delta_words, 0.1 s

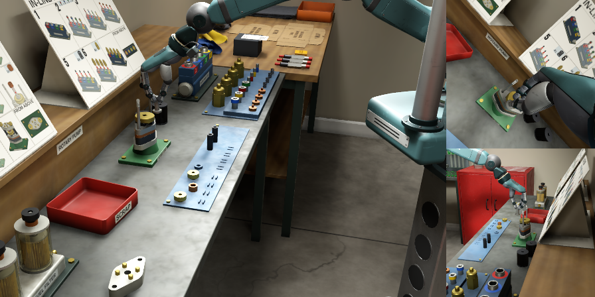R -156 498 1367, 1 100 0, -99 1 10, 1, tips 16 38 124, 21 53 125, 3 55 125. Base. Camera 1472, 1 42 91, 100 -3 0

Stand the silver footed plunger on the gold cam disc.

R left 27 up 2 away 17 cw 1 close 1t502515495i499491497m501494497 B500500500
